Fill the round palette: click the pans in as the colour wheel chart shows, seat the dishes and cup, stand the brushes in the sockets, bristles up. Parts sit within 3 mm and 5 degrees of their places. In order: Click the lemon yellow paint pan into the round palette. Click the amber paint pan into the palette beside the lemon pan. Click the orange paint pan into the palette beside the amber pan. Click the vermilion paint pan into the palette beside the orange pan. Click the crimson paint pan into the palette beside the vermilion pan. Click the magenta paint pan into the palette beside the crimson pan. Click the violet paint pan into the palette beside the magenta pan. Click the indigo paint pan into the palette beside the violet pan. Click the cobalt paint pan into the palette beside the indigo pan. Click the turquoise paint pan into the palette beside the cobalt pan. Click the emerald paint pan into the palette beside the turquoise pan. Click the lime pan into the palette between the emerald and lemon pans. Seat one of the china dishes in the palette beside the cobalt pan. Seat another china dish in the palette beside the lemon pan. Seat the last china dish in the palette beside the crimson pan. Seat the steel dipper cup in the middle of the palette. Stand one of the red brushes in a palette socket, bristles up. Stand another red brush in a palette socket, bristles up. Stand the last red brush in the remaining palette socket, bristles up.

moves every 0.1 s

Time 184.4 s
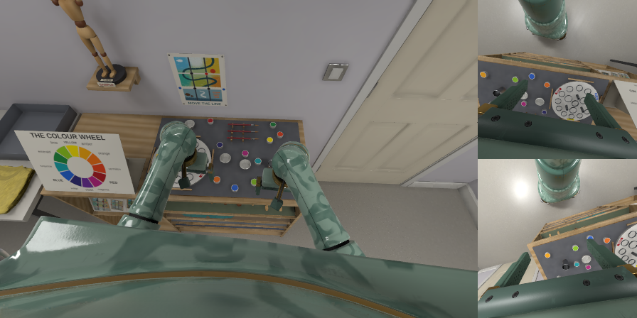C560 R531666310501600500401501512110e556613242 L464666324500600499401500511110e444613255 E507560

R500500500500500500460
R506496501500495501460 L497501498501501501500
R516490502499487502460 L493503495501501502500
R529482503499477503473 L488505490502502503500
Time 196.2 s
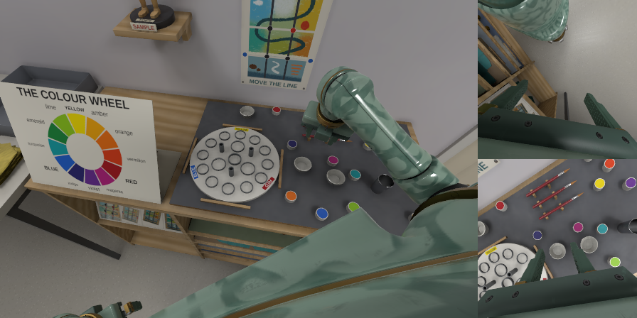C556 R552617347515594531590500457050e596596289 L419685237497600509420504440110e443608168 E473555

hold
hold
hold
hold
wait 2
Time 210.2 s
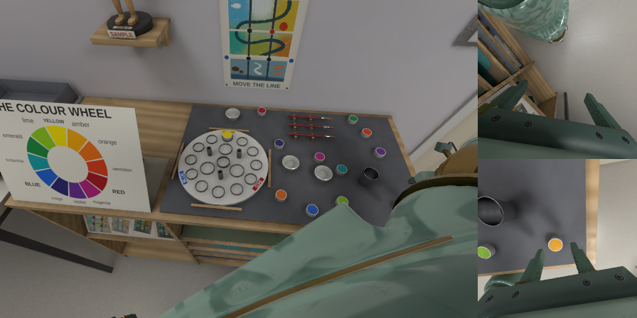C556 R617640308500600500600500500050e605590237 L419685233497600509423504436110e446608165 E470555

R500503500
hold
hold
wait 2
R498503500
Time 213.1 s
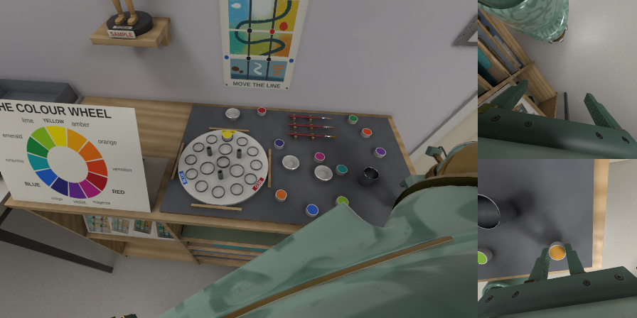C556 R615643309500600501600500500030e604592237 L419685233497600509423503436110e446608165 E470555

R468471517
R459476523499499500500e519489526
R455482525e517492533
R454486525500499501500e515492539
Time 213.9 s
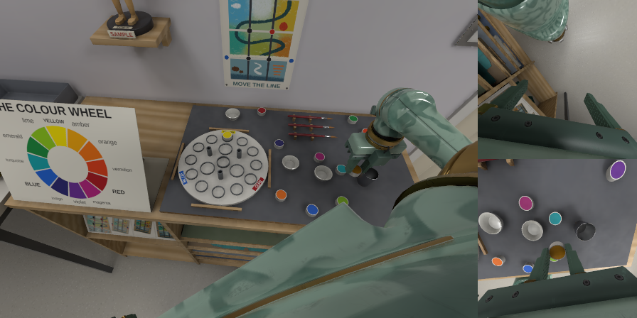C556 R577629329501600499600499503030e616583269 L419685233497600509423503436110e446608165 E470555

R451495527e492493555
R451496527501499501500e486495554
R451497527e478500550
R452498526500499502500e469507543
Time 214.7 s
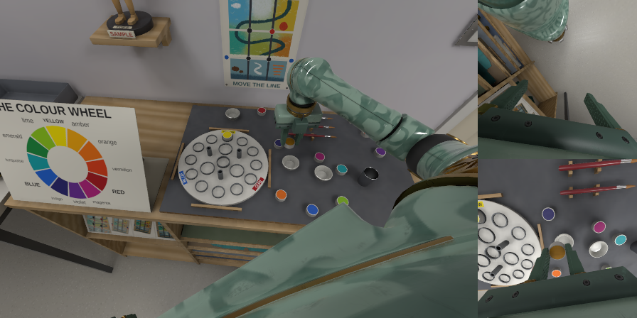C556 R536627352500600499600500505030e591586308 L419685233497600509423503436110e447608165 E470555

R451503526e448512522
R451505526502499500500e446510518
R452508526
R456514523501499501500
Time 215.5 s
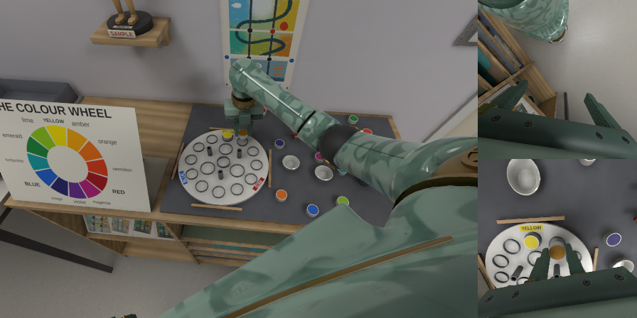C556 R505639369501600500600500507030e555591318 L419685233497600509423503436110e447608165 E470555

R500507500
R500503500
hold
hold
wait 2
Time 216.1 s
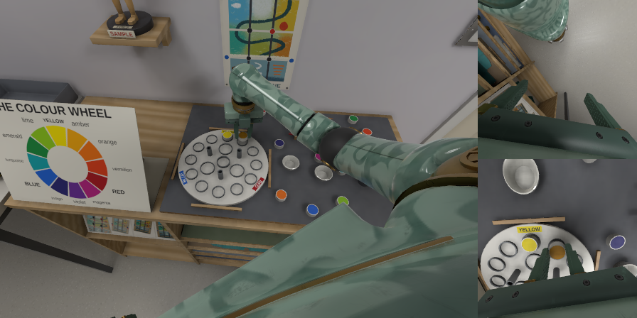C556 R504641369500600500600500508030e554592317 L419685233497600509423503436110e447608165 E470555

R499503498
R498506497
R499507498
R500507499
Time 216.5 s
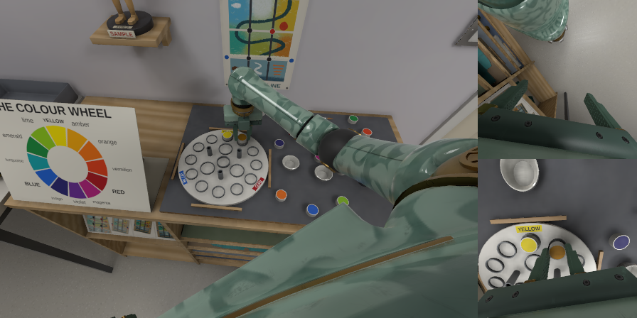C556 R504643369500600500600500508030e554593317 L419685233497600509423503436110e447608165 E470555

R500507499
R500507500
R500509500
R500511500
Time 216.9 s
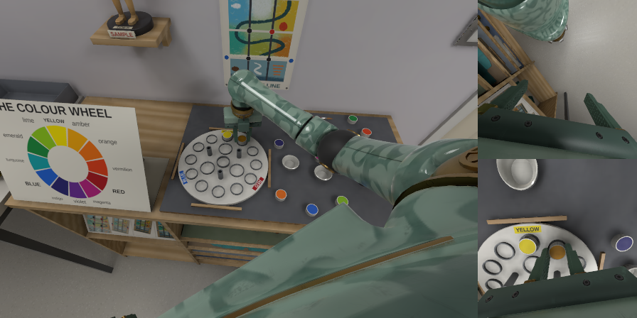C555 R504645369500600501600500508030e553593317 L419685234497600509423504436110e446608166 E470555

R501511500
R500509500
R500503500
R500497500
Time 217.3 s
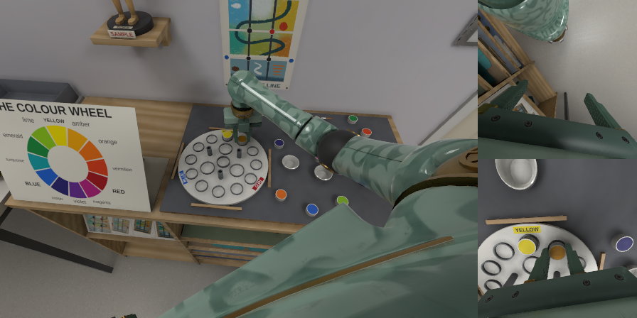C556 R504645369501600500600499508030e554593317 L419685233497600509423504436110e447608165 E470555

R500496500
hold
hold
hold
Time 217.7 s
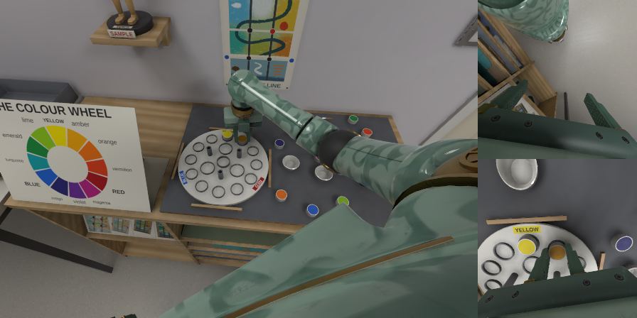C556 R504645368501600500600499508030e554593316 L419685233497600509423504436110e447608165 E470555

R500497500500500501512
hold
hold
hold
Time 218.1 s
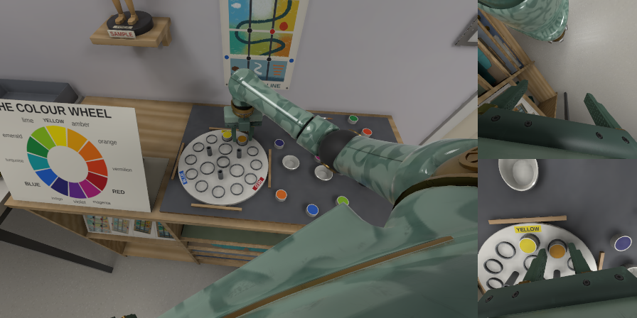C556 R504644369500600501600500508042e554593316 L419685233497600509423504436110e447608165 E470555

R501490499
R502478496
R509473484500501500500
R516474471499502500500e527503493
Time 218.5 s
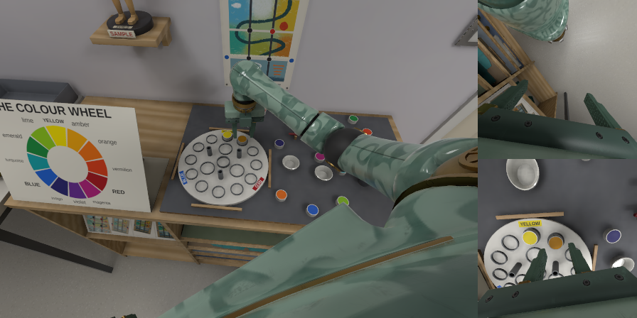C556 R506636365500600501600500507042e559592316 L419685233497600509423504436110e447608165 E470555

R520480463e534503490
R522487459499501499508e538500490
R523492457499502499500
R523496457
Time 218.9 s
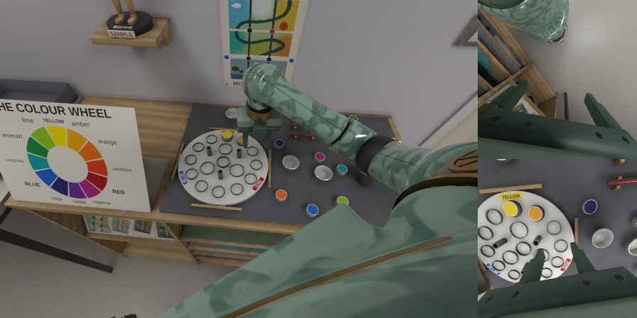C556 R515629348500600502600500505050e575593312 L419685233497600509423504436110e447608165 E470555

R524499456498501500500
R524501455498502500500e535495482
R524503455e532497478
R522507457498501500500e530497476
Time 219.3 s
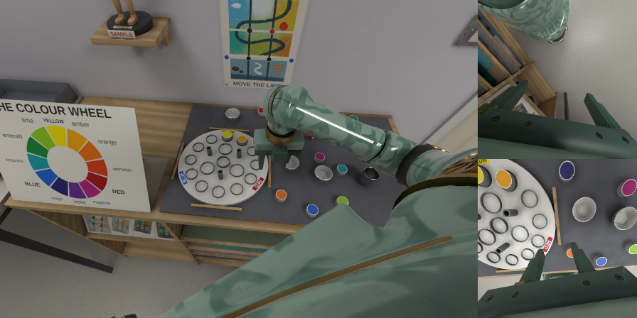C556 R525629329499600501600501503050e591591303 L419685233497600509423504436110e447608165 E470555

R519516464498502499500e523502473
R514523474
R507521486
R502516495500500500500
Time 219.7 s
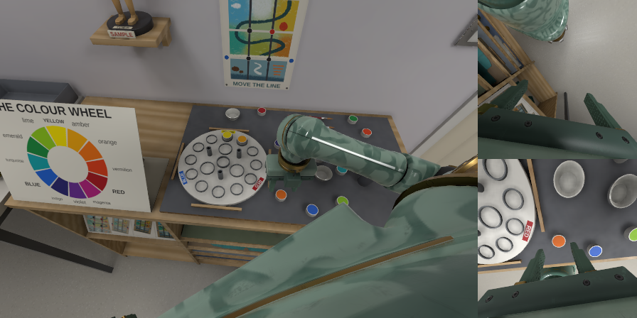C556 R531638318500600499600500501050e598593293 L419685233497600509423504436110e446608165 E470555

R501511499
R501506500
R500502500
hold
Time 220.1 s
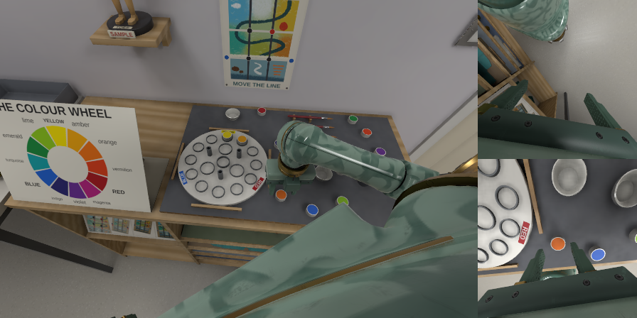C556 R531641317500600499600500501050e598594291 L419685233497600509423504436110e446608165 E470555

hold
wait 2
R501507501
R501514502
R501514501
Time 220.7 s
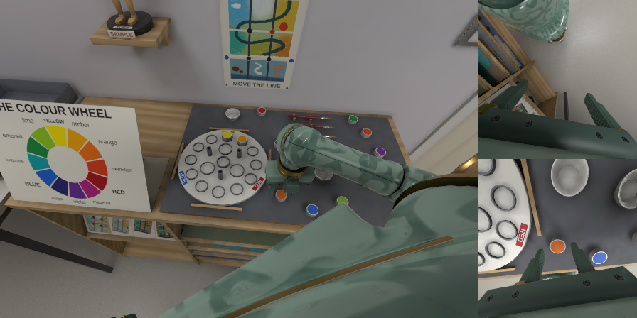C556 R531644318500600499600500501050e597595289 L419685233497600509423504436110e447608165 E470555

R501511500e497507491
R500508500
R500505500
R500503500
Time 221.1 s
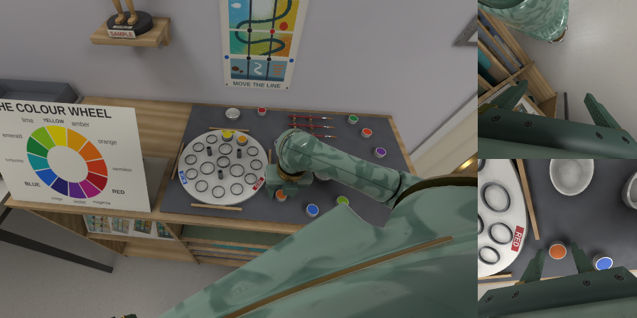C556 R532648318500600499600500501050e596597286 L419685233497600509423504436110e447608165 E470555

hold
hold
R500499500500500500460
R500499500500500500460
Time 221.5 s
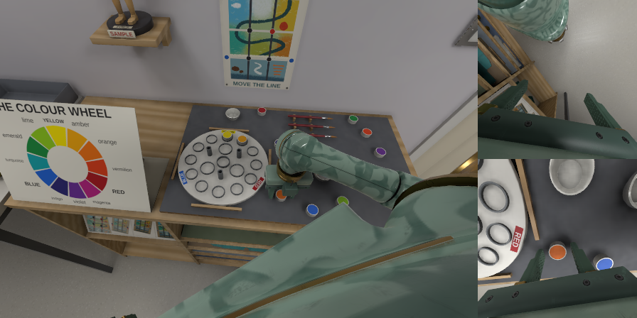C556 R532648318500600499600500501036e596597286 L419685233497600509423504436110e447608165 E470555

R500500500500500500460
R500500500500500500490
R500500500500500500490
R500500500500500500490
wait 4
R499488502
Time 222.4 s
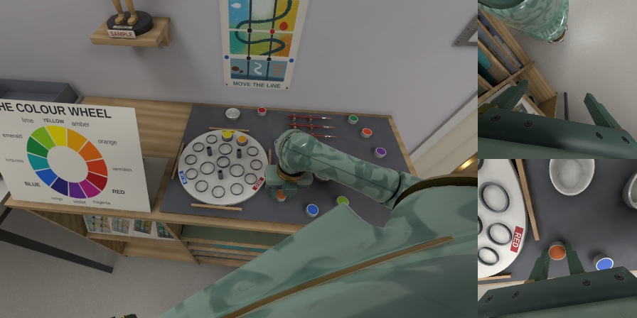C556 R531648318500600499600500501030e596597286 L419685233497600509423504436110e447608165 E470555

R497477506500501500500
R491474519500503500500
R484477534500504500500e480496531
R480483543499504500500e472499531
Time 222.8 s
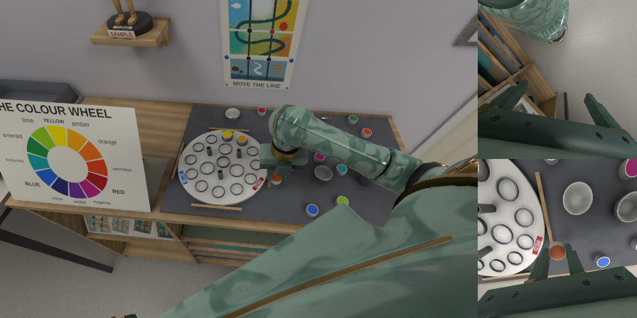C556 R526637329500600499600500497030e592595297 L419685233497600509423503436110e447608165 E470555

R478488546500505500500e468500529
R478492546501505501500e466501525
R478496546501504501500e464501521
R479501544501504500500e463501517
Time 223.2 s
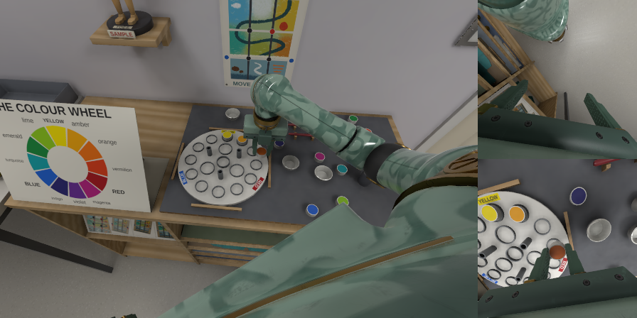C556 R517635350500600498599500489030e577595309 L419685233497600509423503436110e447608165 E470555

R481505539501504500500e465501513
R489511522
R497515507
R501513500
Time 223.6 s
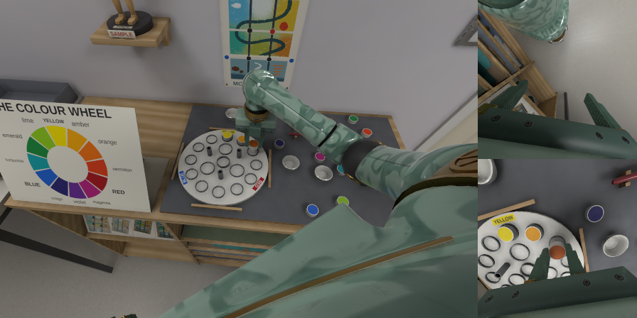C556 R513639358500600499599500487030e567595312 L419685233497600509423503436110e447608165 E470555

R501508499
hold
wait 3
R500500500
hold
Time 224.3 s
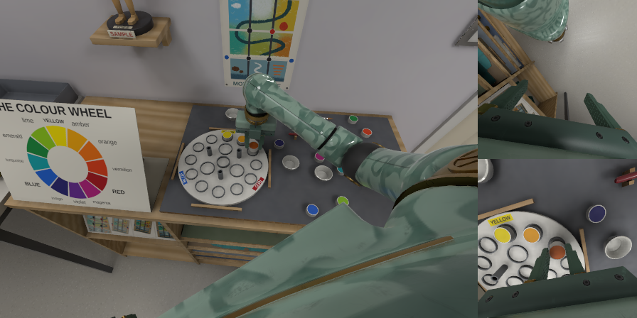C556 R513641358500600499599500487030e567596311 L419685233497600509423503436110e447608165 E470555

hold
R500503500
R499507500
R499508500
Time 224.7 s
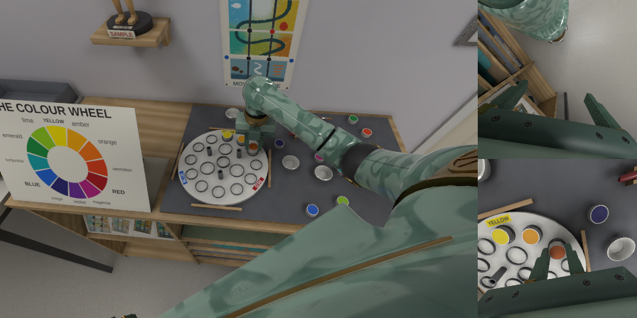C556 R513643358500600499599500487030e566597310 L419685233497600509423503436110e447608165 E470555

R499508500
R500508499
R501507500
R501509501
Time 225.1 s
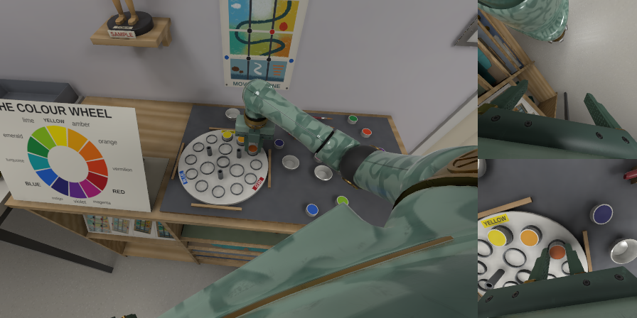C555 R512645358499600499599500487030e566597310 L419685234497600509423504436110e447608165 E470555

R500511501
R500511501
R500509500
R501503500
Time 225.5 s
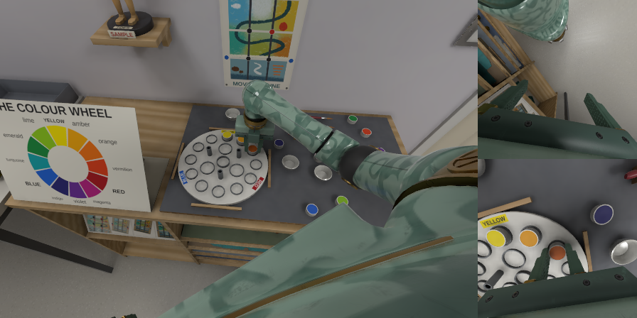C556 R512646358500600500599500487030e565598310 L419685233497600509423504436110e446608165 E470555

R501497500
R500495500
hold
R500496500
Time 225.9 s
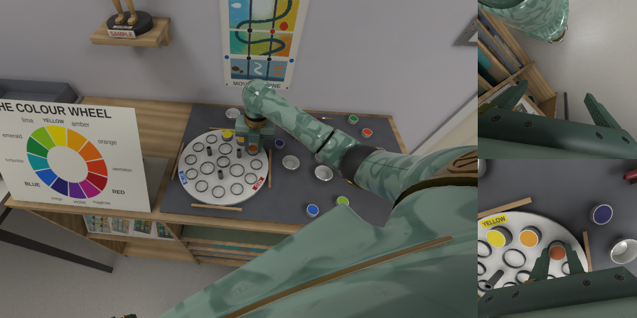C556 R513645358500600499599500487030e566597310 L419685233497600509423503436110e447608165 E470555

hold
hold
R500497500500500500512
hold
hold
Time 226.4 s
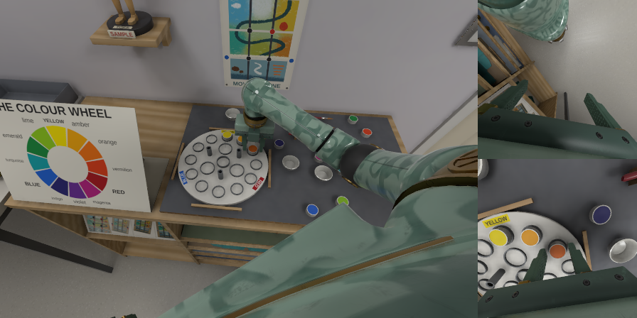C556 R512644358500600500599500487042e566597310 L419685233497600509423504436110e447608165 E470555

hold
hold
hold
R504490500
R510480502501500501500e510496502
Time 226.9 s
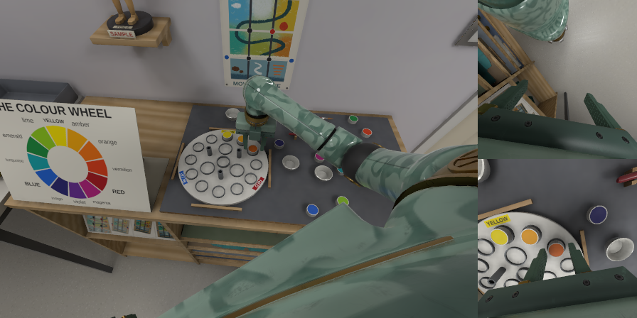C556 R514641358500600500599500487042e567596310 L419685233497600509423504436110e447608165 E470555

R526480506502500501500e522494500
R542485508502500500500e533491497
R549490510502500499500e536490494
R551493511502500499508e535490492
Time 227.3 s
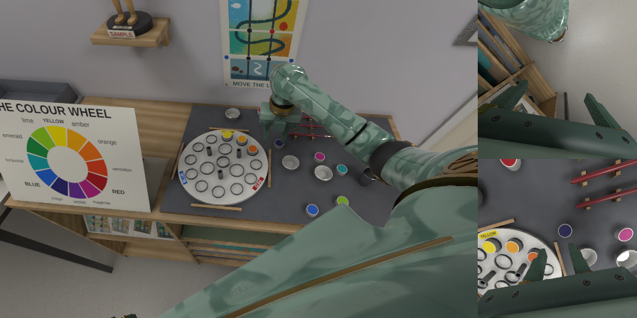C556 R532635362500600503599501487042e579593309 L419685233497600509423504436110e446608165 E470555

R551495510502499499500e533490490
R551496510502499500500e531489488
R552497511502500500500e529489487
R552498511503500499500e526489487
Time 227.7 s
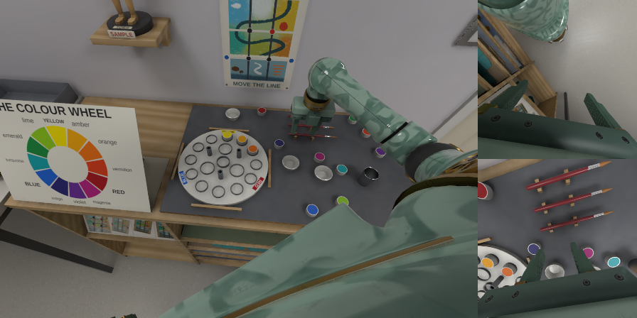C556 R555633367500600507599501488050e593588304 L419685233497600509423504436110e446608165 E470555

R551498510503500499500e523490487
R552498510503500499500e520491488
R551499510e517492489
R552500510502500499500e514493491
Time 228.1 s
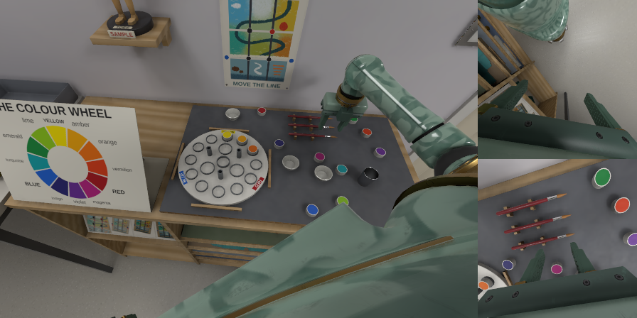C556 R578633372500599510599501488050e603584299 L419685233497600509423504436110e446608165 E470555

R552501511503500499500e512494491
R551501511503500499500e509495493
R551501510503500499500e506495496
R550502510503499499500e504495499
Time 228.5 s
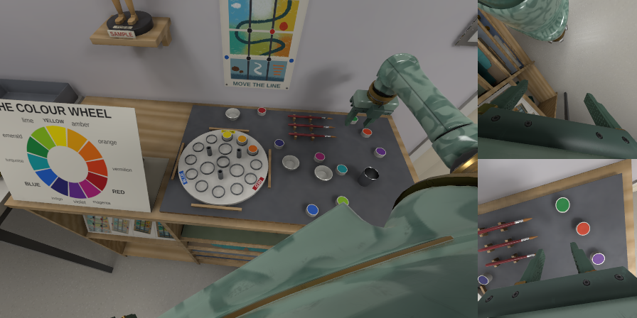C556 R601633376501599515599501489050e607582296 L419685233497600509423504436110e446608165 E470555

R547506510503499499500
R541510509
R523514505
R506516501501501499500
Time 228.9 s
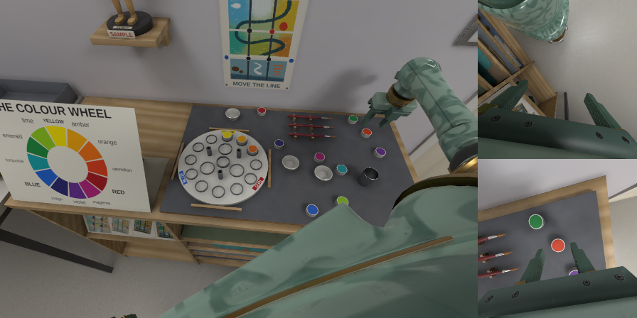C556 R615638379501599516599501490050e606580298 L419685233497600509423503436110e446608165 E470555

R499513499
R499507500
hold
R500501500
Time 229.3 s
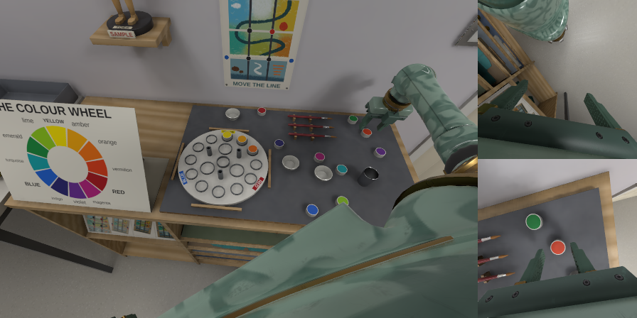C556 R615641379501599517599501489050e605582298 L419685233497600509423503436110e446608165 E470555

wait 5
R499499500
hold
hold
hold
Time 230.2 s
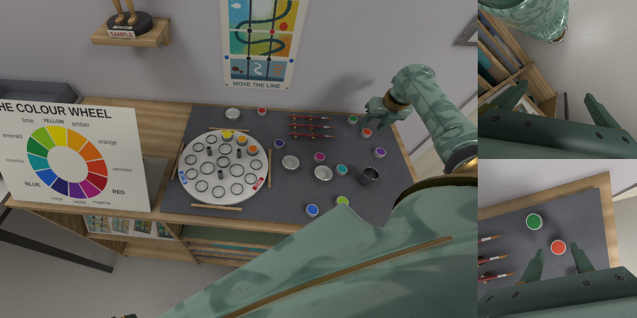C556 R614641379501599517599500489050e605582298 L419685233497600509423503436110e447608165 E470555

R500505501
R500511502
R499512501
R500509500
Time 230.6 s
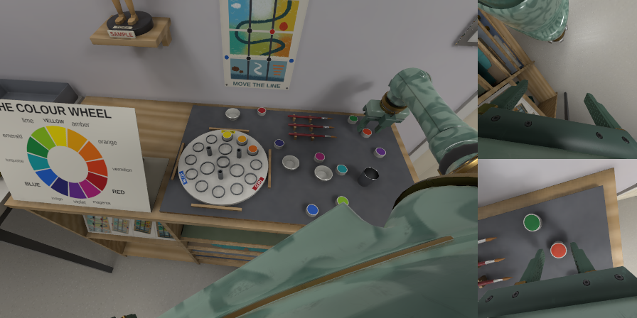C556 R614645380501599517599501489050e604583299 L419685233497600509423503436110e447608165 E470555

R500506500
R500504500
hold
hold
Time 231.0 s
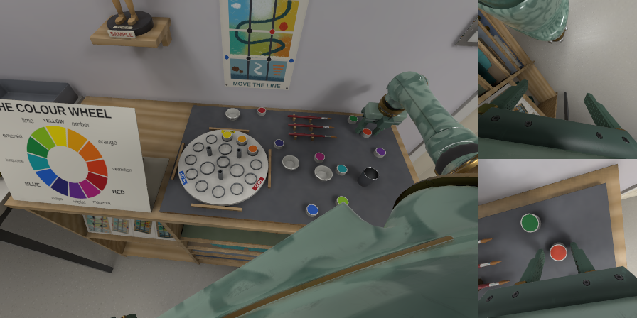C556 R615647380501599517599500489050e603583299 L419685233497600509423503436110e447608165 E470555

R500500499500500500460
R500500499500500500460
R500500500500500500469
hold
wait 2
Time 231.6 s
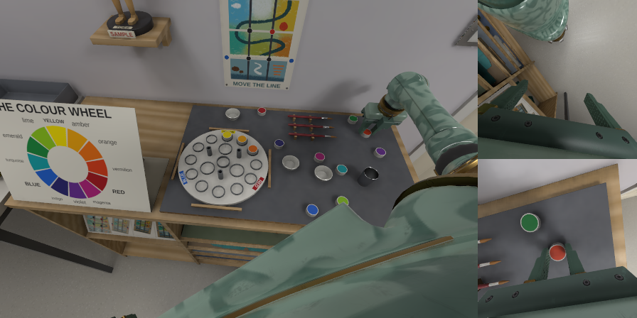C556 R615647380502599517599500489031e603583299 L419685233497600509423504436110e447608165 E470555

R496489498
R490479496
R476478491
R461482486e505506485
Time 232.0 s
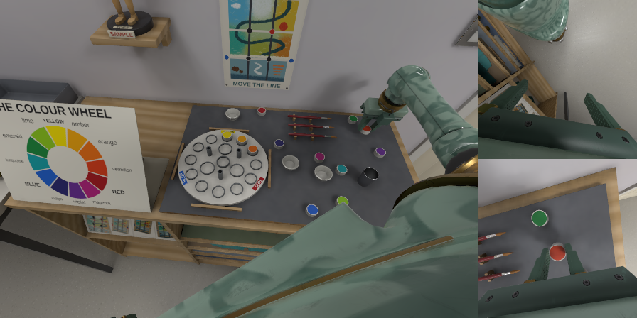C556 R609640378502598518599500489031e606583296 L419685233497600509423503436110e446608165 E470555

R453487483e502508486
R450491482e500507490
R449493482e498506494
R450494482e496506497
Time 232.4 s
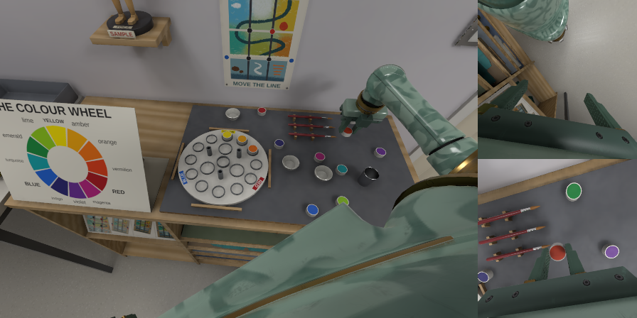C556 R587636371502598518599500489031e606586291 L419685233497600509423503436110e447608165 E470555

R450496482e494506500
R450497482e492506503
R449497483e490507506
R449497483500499500500e487508508
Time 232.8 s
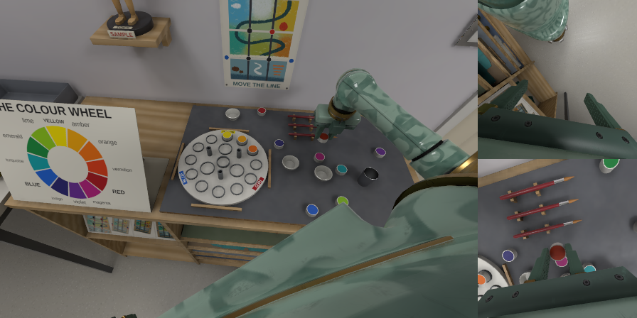C556 R566635363502598517599500489031e603589292 L419685233497600509423503436110e446608165 E470555

R449497482e484510509
R450498482e480511510
R450499483e477512511
R450499483e473513511
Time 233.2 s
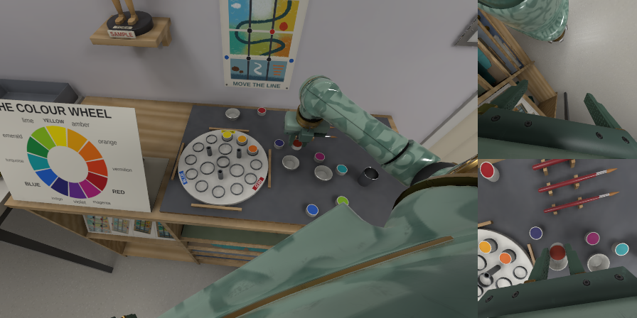C556 R543634355503598518599499490031e594593297 L419685233497600509423503436110e447608165 E470555

R450499482e470514510
R450500482e467513509
R452502483e466513507
R457504485e468512503
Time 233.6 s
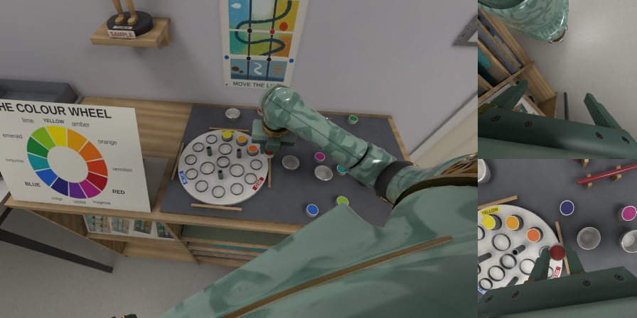C556 R521635347502598518599499490031e579599301 L419685233497600509423503436110e447608165 E470555

R475510491500500501500e481509498
R492515497e494506493
R500513500e500504494
R501507500
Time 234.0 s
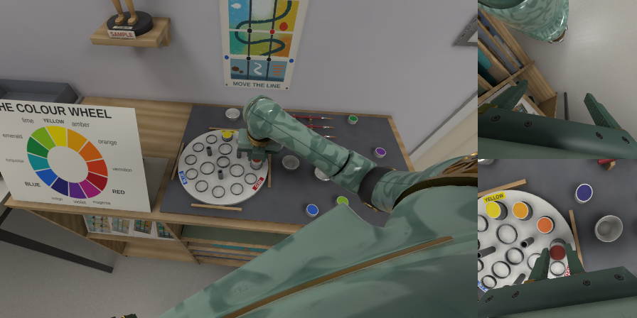C556 R515640345502598517599500490031e574602299 L419685233497600509423503436110e446608165 E470555

hold
hold
R501500500
hold
